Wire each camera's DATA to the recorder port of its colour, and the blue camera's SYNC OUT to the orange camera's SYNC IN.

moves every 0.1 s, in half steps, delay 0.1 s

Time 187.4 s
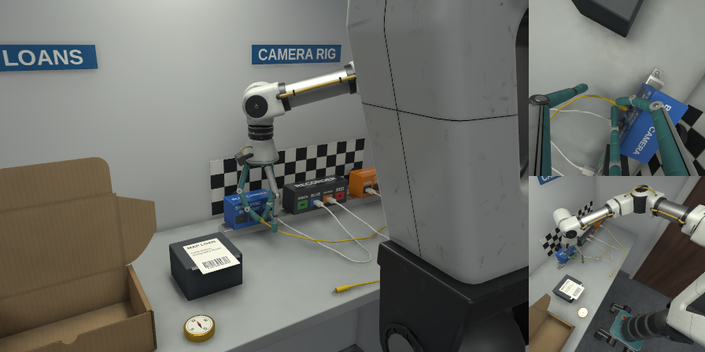C520 R498608473501600499455501589044t500431699i508499699m492500700e580509442

R498498501
R500500503
R500502503
R500502503
R498502504
R497502502
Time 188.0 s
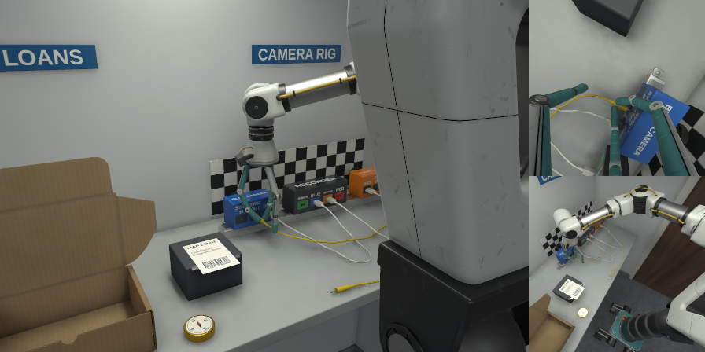C520 R499608473501600499455501589044t500431699i507499699m492500700e580509442

hold
R498500501
hold
hold
hold
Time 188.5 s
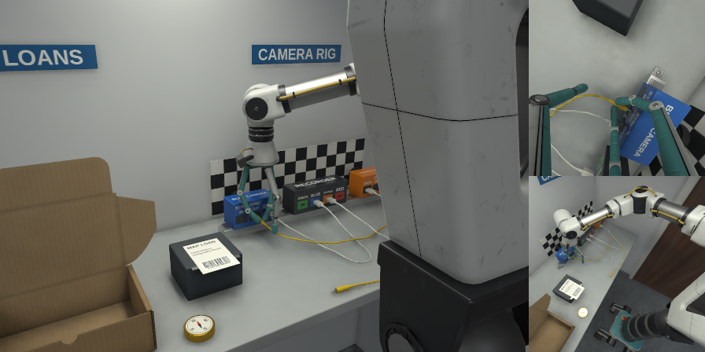C520 R499609473501600499455501589044t500431699i507499699m492499700e580509442

R498496501505500504500
R499494498509500506500
R500494497513500508500
R502492496514500509500
R500494497516500508500
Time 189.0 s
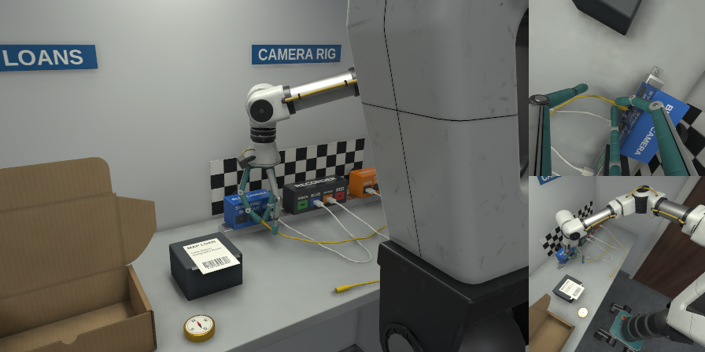C520 R499608473497600504455495589044t500431699i507499699m492500700e584509442

R500496497514500509500
R499498496514500509500
R499498496513500508500
hold
R499496498507500502500
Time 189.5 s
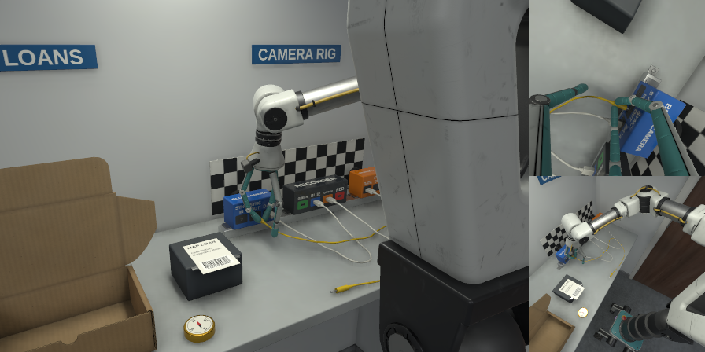C520 R499608473492599513455485588044t500431699i507499699m492500700e590510442

hold
hold
hold
hold
Ri492505498m510504496
Ri488508497m515506494
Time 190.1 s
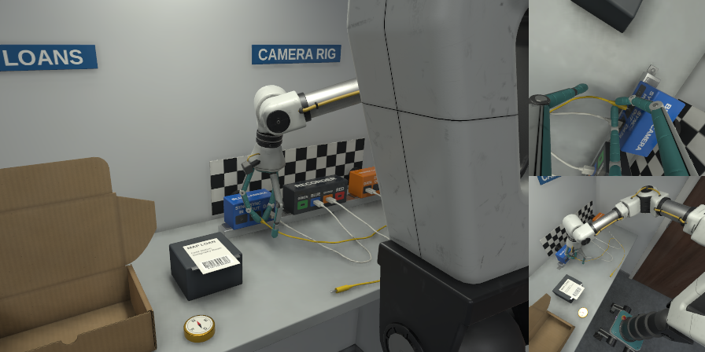C520 R499608473492599514455484588044t500431699i508499699m491500700e590510442

Ri483510495m518508493
Ri482508494m518505493
Ri493498498m506497498
Ri497494499m503493500
Ri498493499m502493500
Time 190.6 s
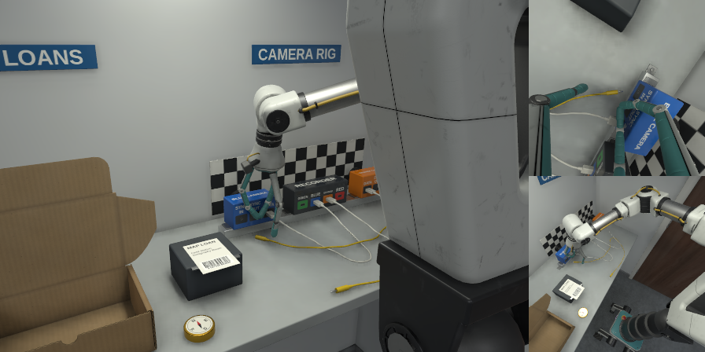C520 R499608473492599514456483588045t500431699i505508699m496508698e590510442

Ri498496499m502496500
Rm502498499
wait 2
R499498498
R497498500
R497496502
R495496504
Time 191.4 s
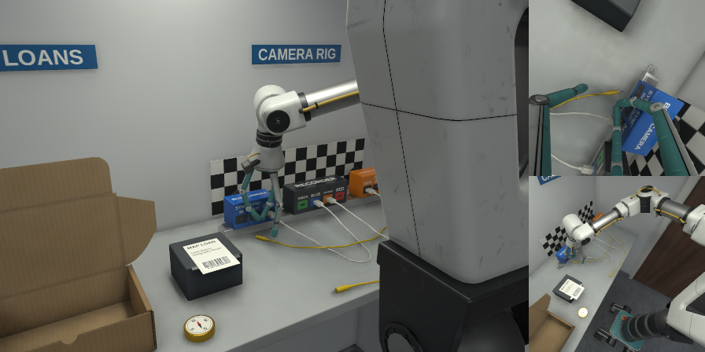C520 R499608474492599514456484588041t500431699i506502699m495503698e590510442

hold
hold
hold
hold
R504498489497490500500
R507500482496480498500e511490502
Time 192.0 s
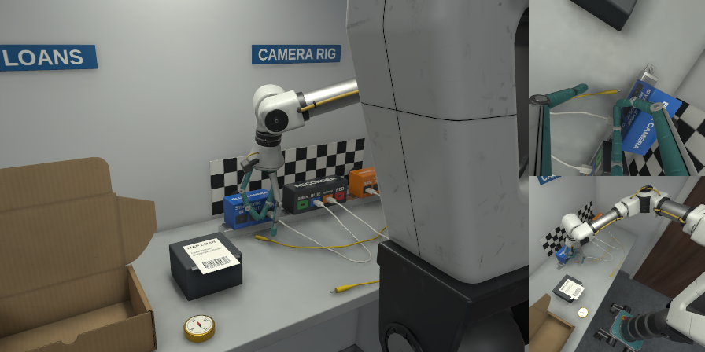C520 R498608474492599514455484588041t500431699i506502699m495503698e590510442

R510500480495466496500
R510500480494458495500
R508500481492452493500
R507500482491450492500
R508502484491450492500
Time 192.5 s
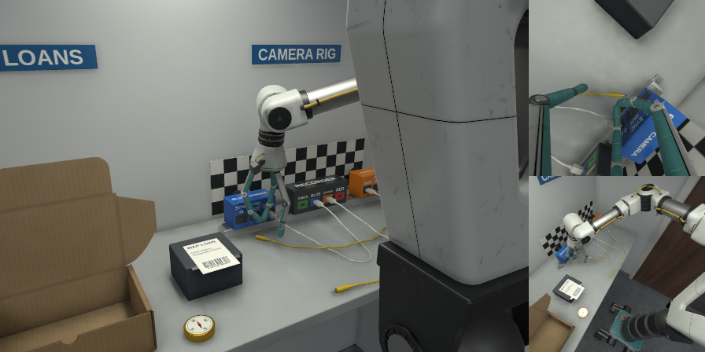C520 R500609471492599508435488575041t500431699i506502699m495503698e591508442

R506504485493450490500
R508506487493450490500
R509508488496450491500e480492503
R508510491496448491500
R508510494497448490500
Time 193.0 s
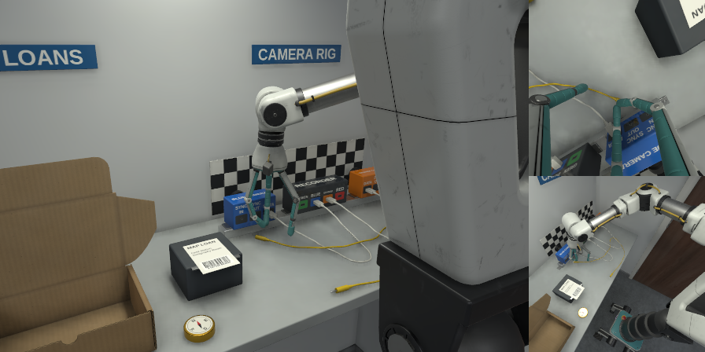C520 R502610468496600501413496549041t500431699i506502699m495503698e588507443

R506512495497448490500
R508514497497452490500
R513524498498458491500
R515536496498468491500
R515542496
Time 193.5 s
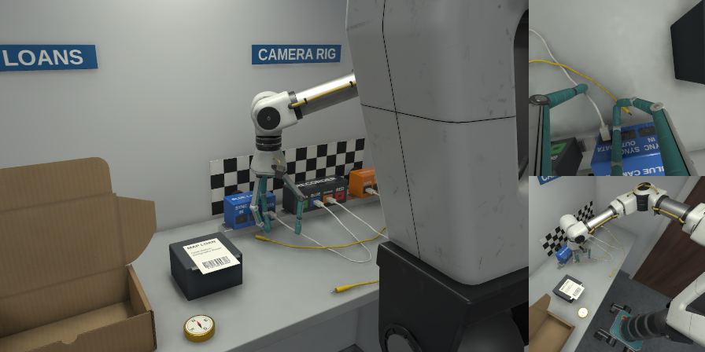C520 R504614467503600499402503518041t500431699i506502699m495503698e584508443

R509540496
R504526485500506500500
R500512473501518502500
R496502461500530500500
R495500454500536500500e507502500
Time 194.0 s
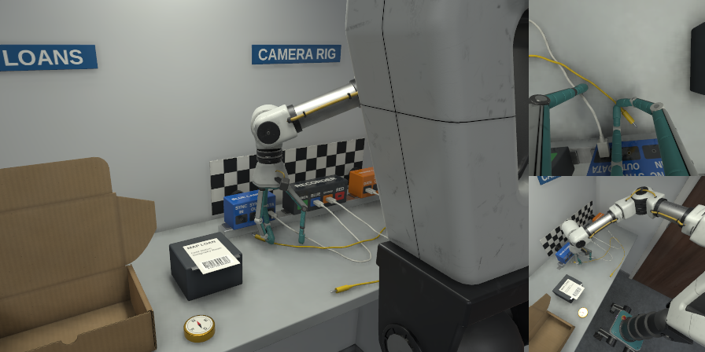C520 R506620465504600499402505517041t500431699i506502699m495502698e584511442

R495500456500534500500
R497498462500528500500
R497488475500516500500
R495478486500504500500
R487468500500496500500
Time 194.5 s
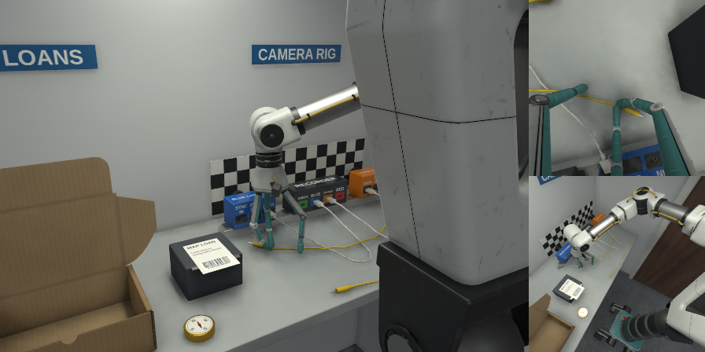C520 R505619458504600498407505535041t500431699i506502699m495502698e585511442

R478466507500492500500
R474470509500490500500
R476478508
R484486505
hold
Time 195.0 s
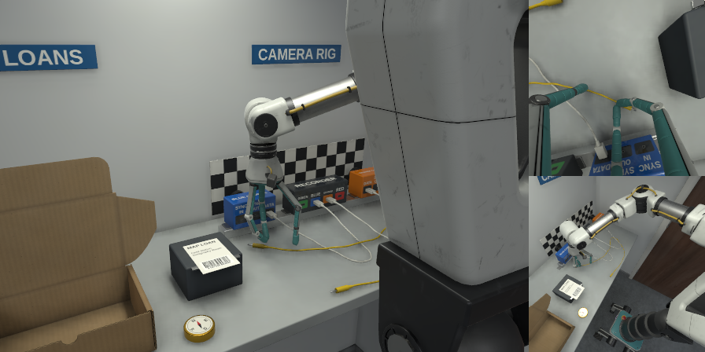C520 R501614460504600498405505531041t500431699i506502699m495502698e582508442

hold
hold
hold
Ri510507501m490506501
hold
hold
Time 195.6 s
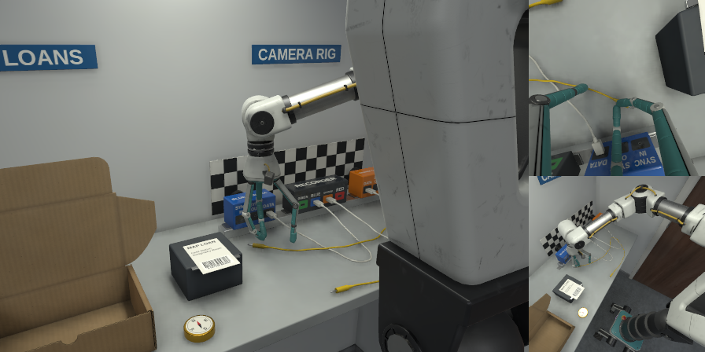C520 R501614460504600498405505531048t500431699i510506699m491505699e581508442

hold
Rm499501500
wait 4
R500512500502490499500
R501524502500482497500
R500534500500482497500
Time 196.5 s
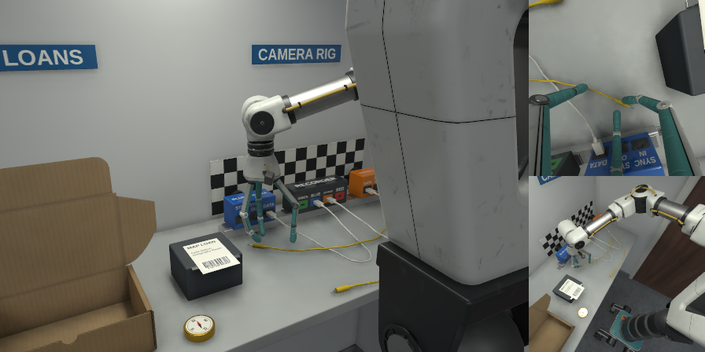C520 R501615460504600498404505528057t500431699i516509700m485509699e581509442

R500532500
R500522497
hold
hold
hold
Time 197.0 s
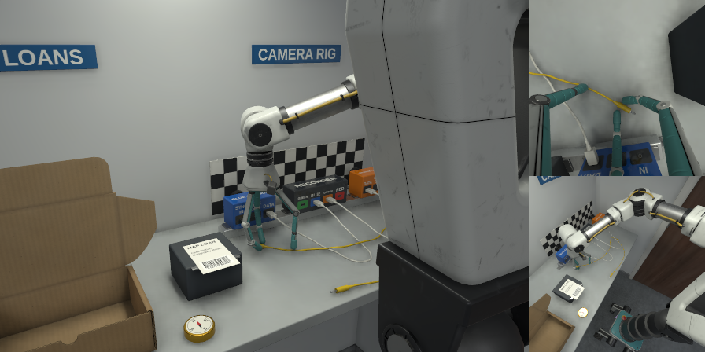C520 R501620461506600499403506522057t500431699i516509700m485509699e579512441

hold
Ri492495500m508496500
hold
Rm506496500
Ri495498499m504497500
Ri493497498m506497499
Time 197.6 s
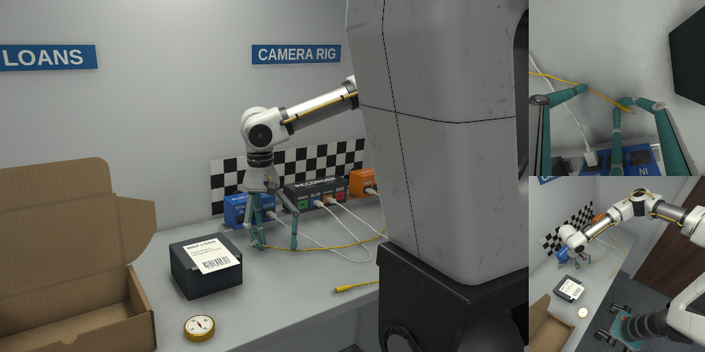C520 R501620461506600499403506522048t500431699i510505700m490505700e579512441

Ri491497497m508497498
Ri489497496m511497497
Ri488498496m512498496
Ri487499495m514498495
hold
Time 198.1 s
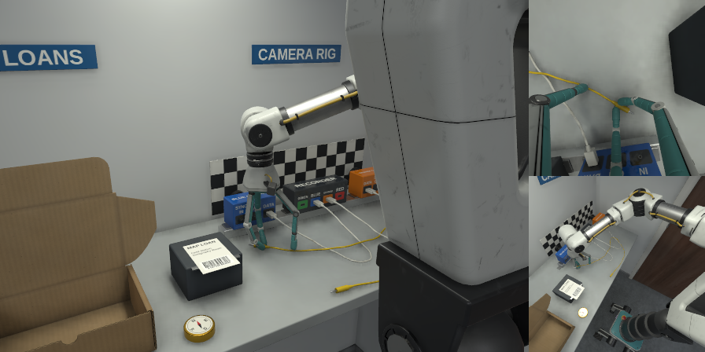C520 R501620461506600499403506522046t500431699i509504700m491504700e579512441

hold
R499500498
R499502498
R499504498
R500506497
Ri498501501m502502500
Ri497502501
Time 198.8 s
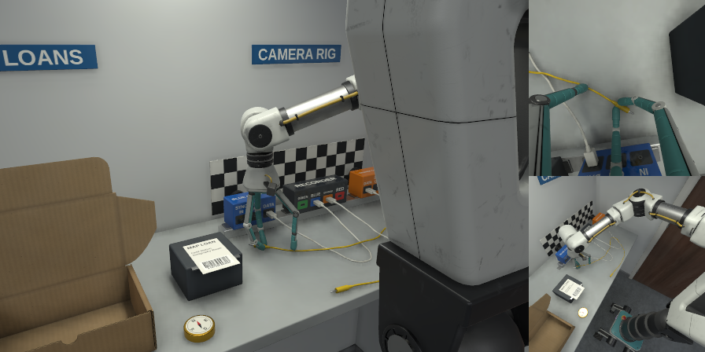C520 R501620461505600499403506522046t500431699i509503699m491503700e579512441

Ri495503501m504504499
Ri492504500m506505499
Ri490505500m508505499
Ri489505499m510504498
R499506498i482499495m517498495
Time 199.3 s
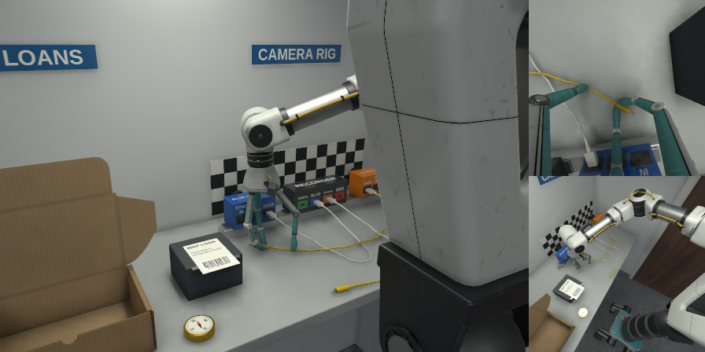C520 R501620461505600499403506522047t500431699i509504700m490505700e579512441

Ri477496491m522495492
Ri475495490m523494491
Ri475496490m524495490
Ri474498490m525496490
Rm526498490
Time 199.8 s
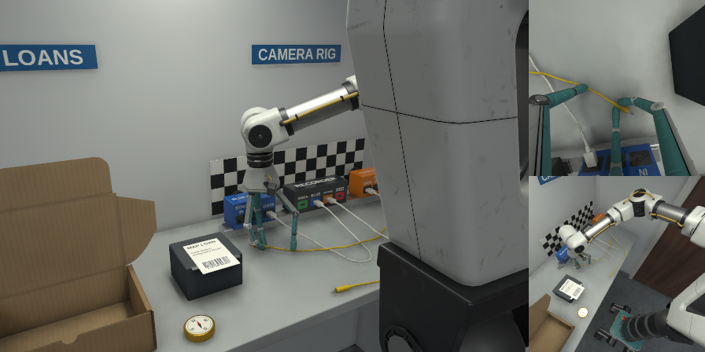C520 R501620461505600499403505522045t500431699i508503699m491503699e579512441

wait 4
R500506497
R500508497
R500510497
R502512499
hold
hold
hold
R500508497
R500504497
R500500497
R500498497
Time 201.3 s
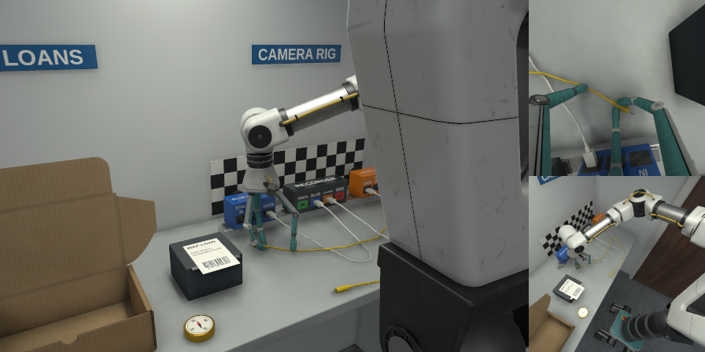C520 R501620461505600499403505522045t500431699i508502699m492503699e579512441

R500492497e501490502
R500490497
R500490497
hold
hold
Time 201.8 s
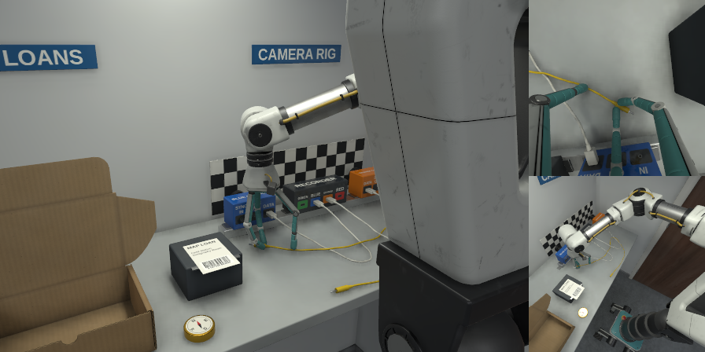C520 R501620461506600499403506522045t500431699i508503699m492503699e579511442

hold
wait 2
R500488497500510500500
R499480498500522500500
R500474500500534500500
R500472500502542499500
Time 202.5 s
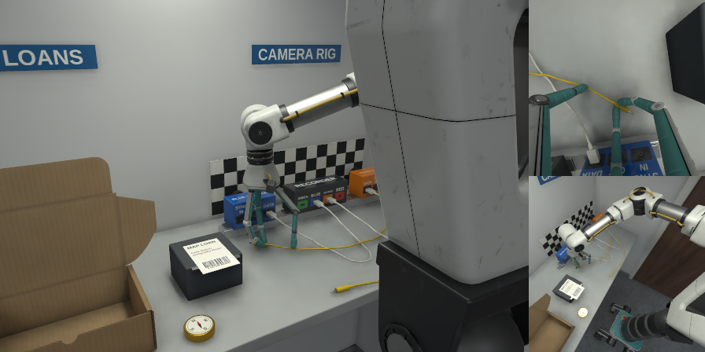C520 R501618461505600498404506528045t500431699i508503699m492503699e580510442

R503472500502546499500
R501472502502546499500
R502474503500546500500
R504474505500546500500e514490502
R506476505500548500500e512488503
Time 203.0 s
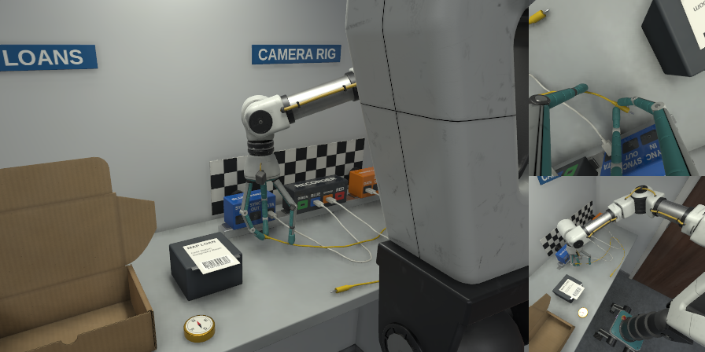C520 R501613461505600497417506556045t500431699i508503699m492504699e582509442

R505476506501548502500
R506478508500548500500
R507480512500546500500
R503482520500540500500
R497486530500530500500
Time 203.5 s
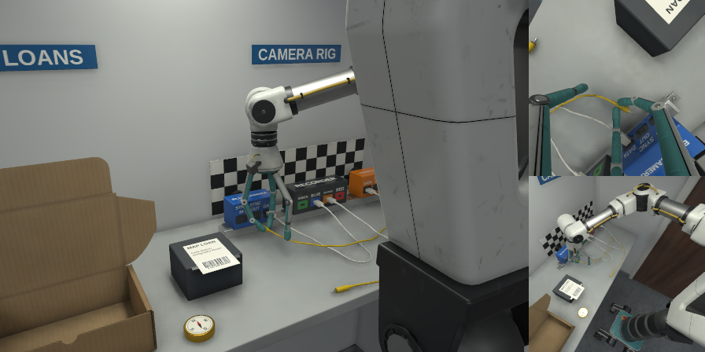C520 R502609464504600496440506580045t500431699i508503699m492504699e584507443

R491494532500520500500
R487500527
R490502517
hold
hold
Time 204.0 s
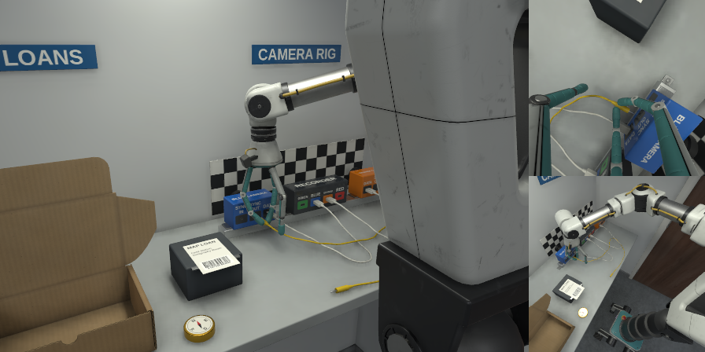C520 R501608469503600495449506586045t500431699i508503699m492504699e581508442

R499498498
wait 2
R497498500
R495498504
R494498505
R493498508
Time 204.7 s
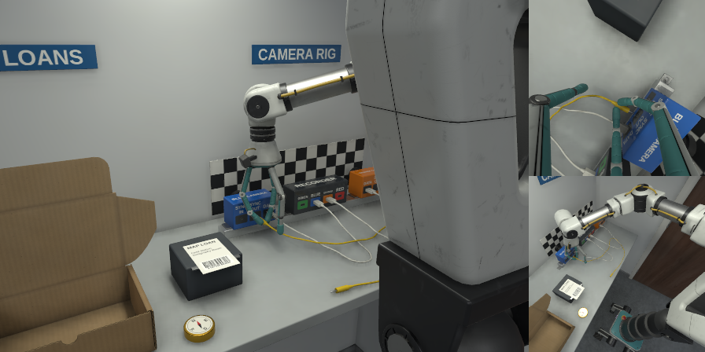C520 R501608470503600495449506586045t500431699i508503699m492504699e581508442

R495498506
R495498506
R494498505
R494498505
hold
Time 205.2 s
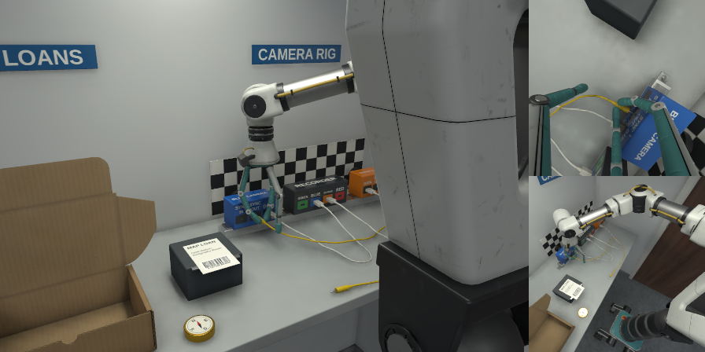C520 R500609472503600495449506586045t500431699i508503699m492504699e579508442

R496496501
hold
hold
R497496500508500504500
R499496498513500508500
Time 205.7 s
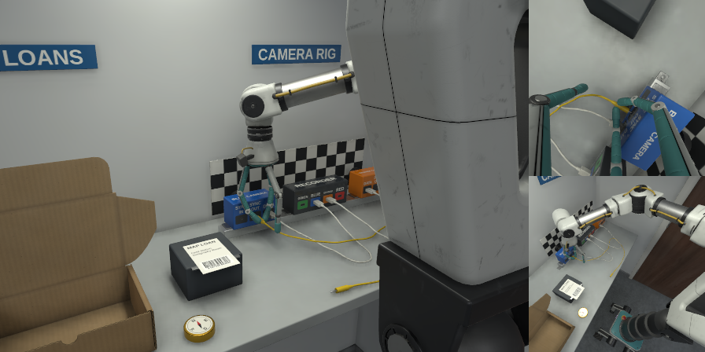C520 R499609472503600495449506586045t500431699i508503699m492503699e579508442

R500496497517500510500e535492504
R500496497521500512500
R500496497521500512500
R498496497520500513500
R497496500516500511500
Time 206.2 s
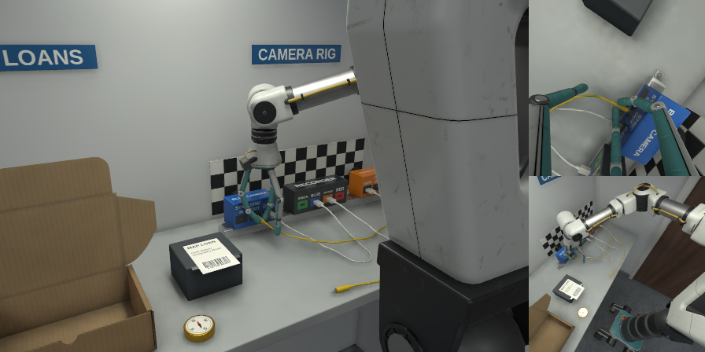C520 R499609472497600507449492586045t500431699i508502699m491502699e586507443

R494496502
R494496505
hold
R494494505
hold
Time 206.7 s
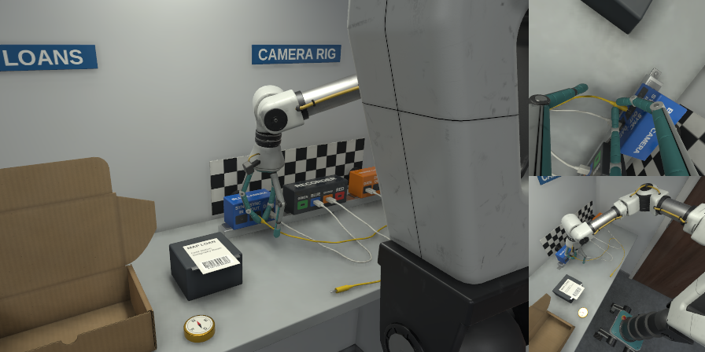C520 R499609473494599512450487585044t500431699i507500699m491501699e588508442

hold
R492494503
hold
R491494504
R492494506
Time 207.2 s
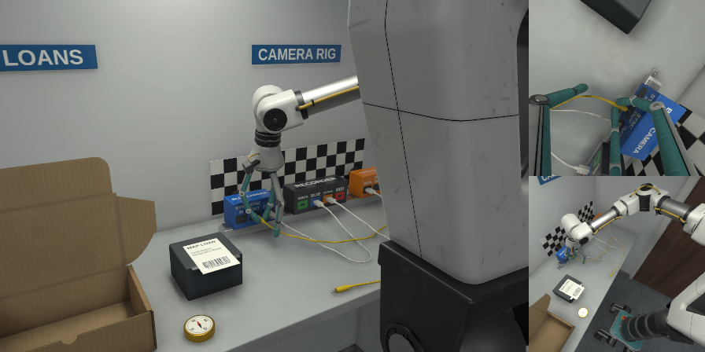C520 R499609473494599512450487585044t500431699i507500699m491500699e588508442

R492494506
hold
hold
hold
R495494506
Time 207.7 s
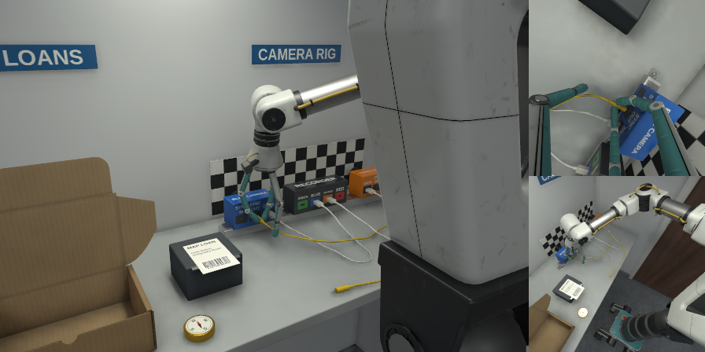C520 R498609473494599512449487585044t500431699i507500699m491499698e587508442

R494494509
R493492510
R493494510
hold
R495494506
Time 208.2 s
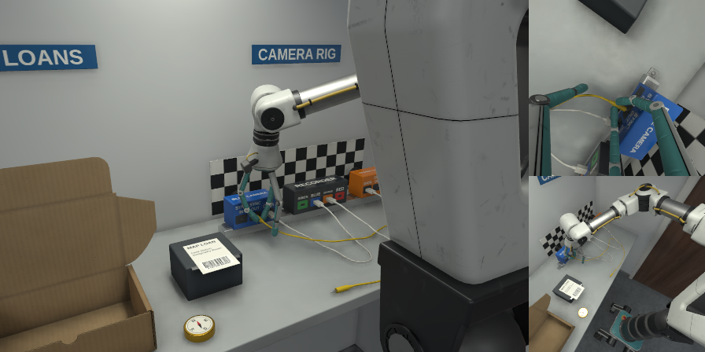C520 R498608474494599512449487585044t500431699i508499699m491499698e587508442

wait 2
R497494502
R500494497
R502496496
R504496495
R504496495
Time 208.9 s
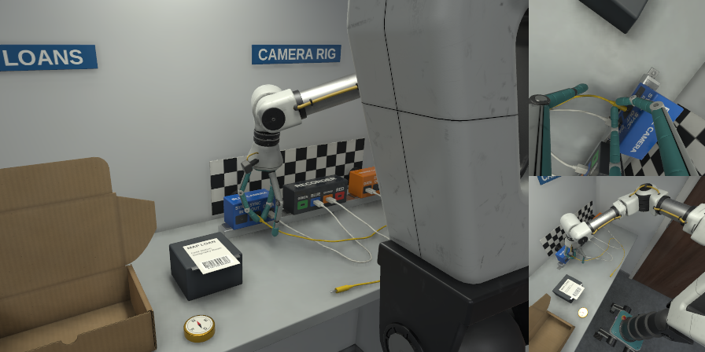C520 R498608473493599512449486585044t500431699i508500699m491500699e588508442

hold
hold
hold
Ri507504500m493504500
Ri512506500m489506500
Ri511506499m489506499
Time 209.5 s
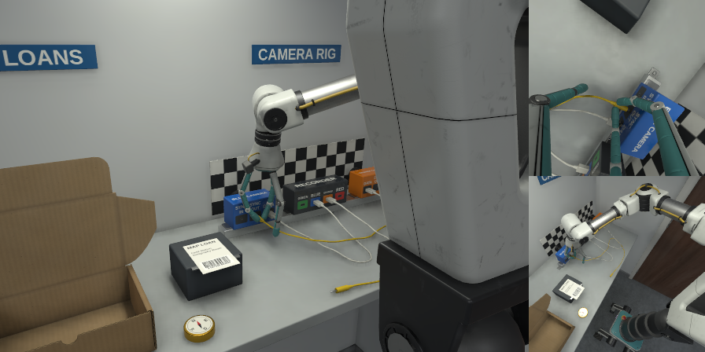C520 R499608473493599512450486585047t500431699i510503699m489503698e588508443

Ri507504500m493504500
Ri498501501m502501501
R499498496i495500501m505500501
Rm506499501
hold
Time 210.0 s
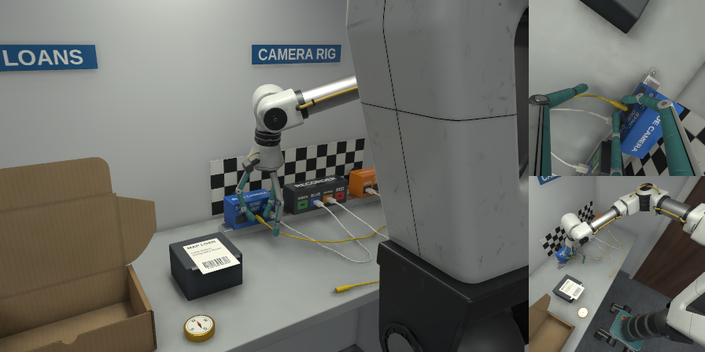C520 R498608473493599512450486585056t500431699i515508699m484508699e588508443

hold
hold
R504502492504500502500
R508508487509500506500
R512510483512500506500
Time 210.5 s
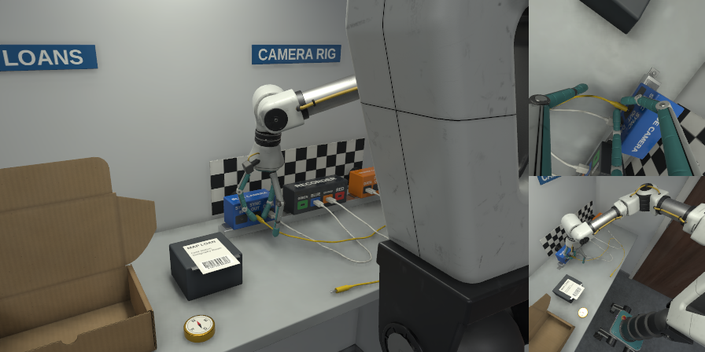C520 R499609473492599514450484585054t500431699i514507699m487507700e590508442

R512508483512500509500
R508504487
R504502492505500504500
hold
hold
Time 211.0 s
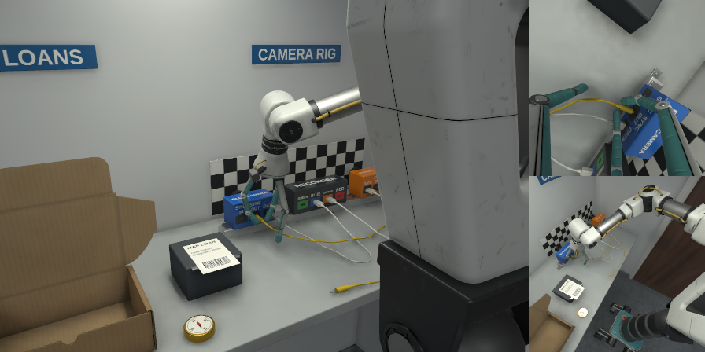C520 R500610471489597519450478584054t500431699i514507699m487507700e594510442

hold
hold
Ri486493497m513493496
hold
Ri488493497m512494497
Ri483493494m517493495
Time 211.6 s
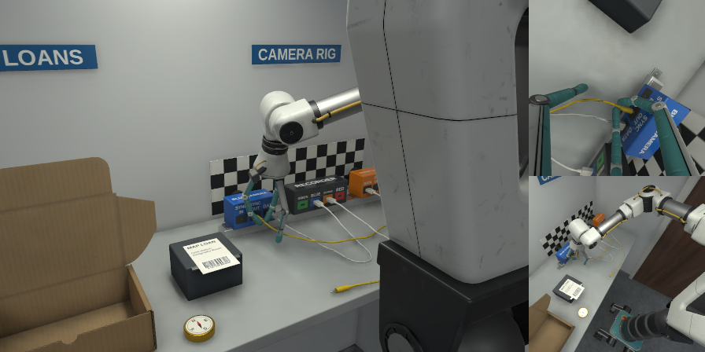C520 R500610471489597519450477584045t500431699i508502699m492503698e594510442

R499498496i479493491m520493493
Ri477494490m522493490
Ri475496490m524495490
Ri474498490m525497490
Ri473500490m526499490
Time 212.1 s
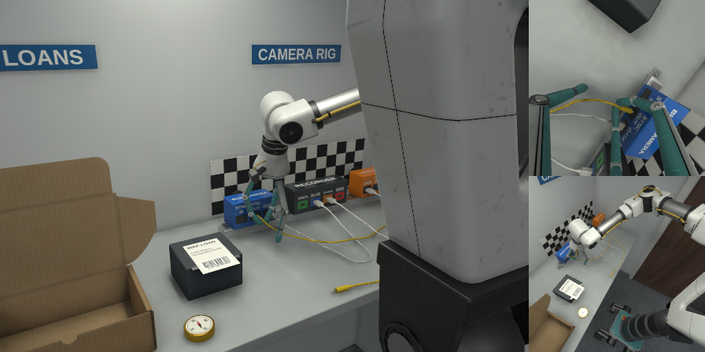C520 R500610471489597519450477584043t500431699i507502698m493502699e594510442

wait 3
R496496501
R494496505
R492494506e490492503
R490494510
R490492513
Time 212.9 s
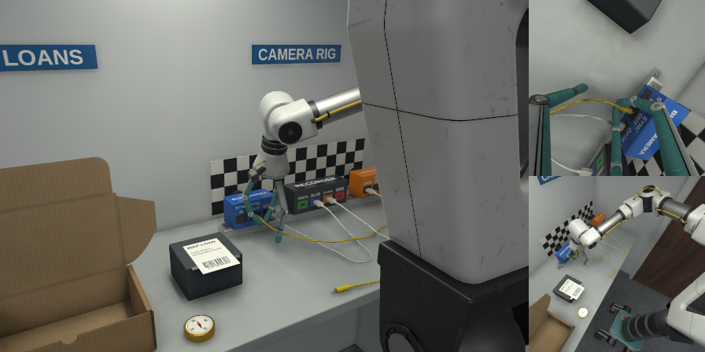C520 R500610471489598519450478584042t500431699i507502698m493502698e593509442

R489494516
R488492517
R486492518
R487492520i492503498m510503497
R485492521i487507496m516507495
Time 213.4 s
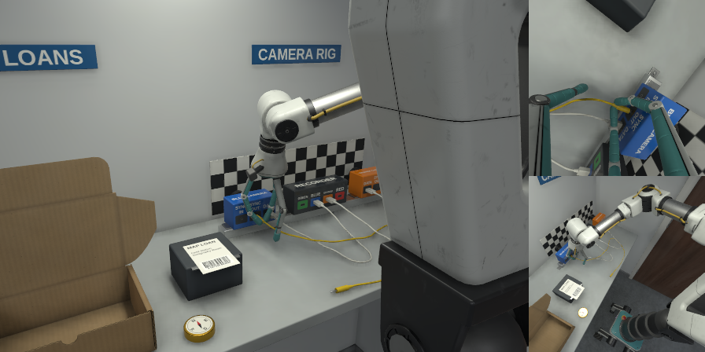C520 R499610473489598519450478584044t500431699i506496697m493496697e591509442

R485492521i484510495m520508494
R485492521i482509494m521507494
Ri480508494m522506494
Ri478507494m523506494
hold
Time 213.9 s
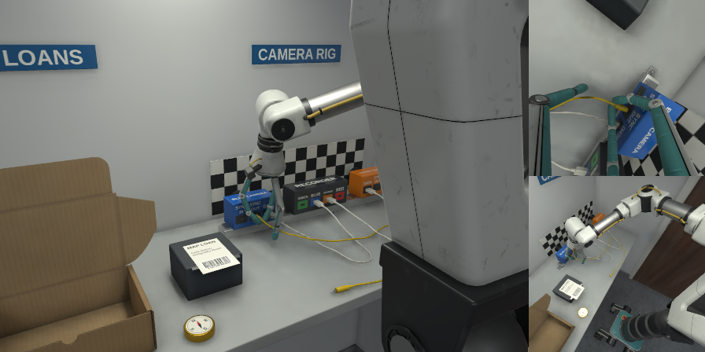C520 R498610474489598518450479584048t500431699i508491695m495491695e590509442

hold
R490490513
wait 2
R489490516
R488490517
R487490520
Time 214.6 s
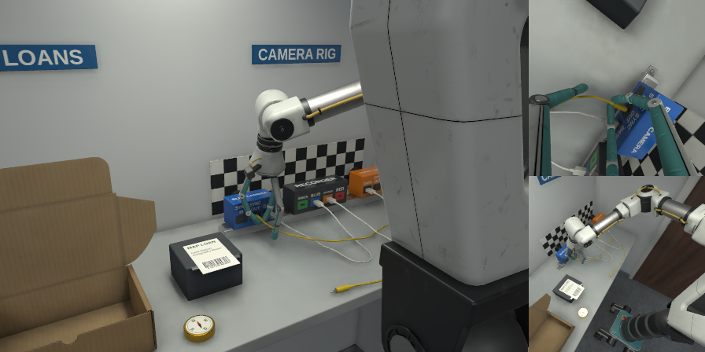C520 R498610475489598518450479584050t500431699i508489695m495489695e590509442

R485490521
R485490521
R485490521
hold
hold
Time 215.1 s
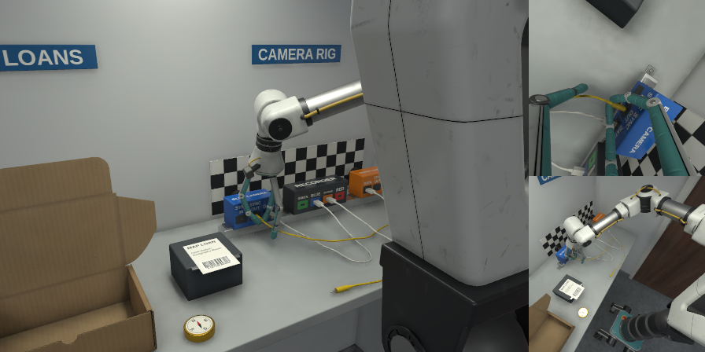C520 R497610475490598518450479584054t500431699i507487695m495486695e589509442

R489490518
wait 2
Rt500526500i493515502m504517502
Rt500525501i493516503m502518503
Rt500521501i494516503m500519503
Rt500516501i493515501m502518502
Rt500516500i492515500m508515499
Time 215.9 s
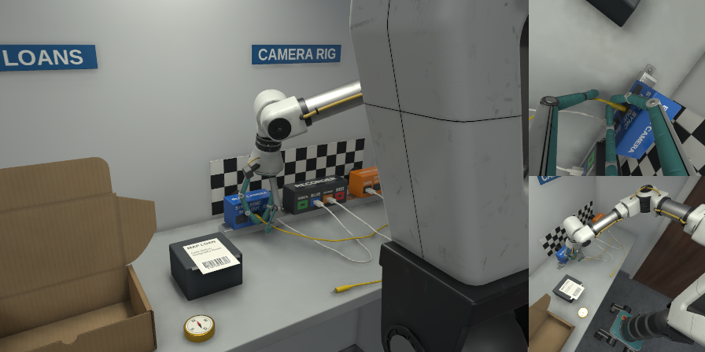C520 R496610477489598519450478584030t500456701i509495698m490497698e589509442

Rt500517500i484510495m515511497
Rt500517499i480508493m521507495
Rt500516499i476505491m525505493
hold
Rt500516498i489500497m512501497
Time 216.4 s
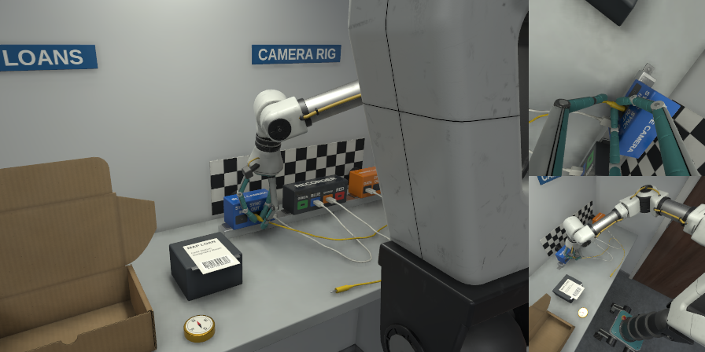C520 R497610476489598519451478584016t500474702i508500698m491500698e589509442

Ri482501495m520501495
Rt500516497i475501492m525502492
Rt500522495i472503490m528503491
Rt500524493m528503490
R494490509t500524492
R495490506
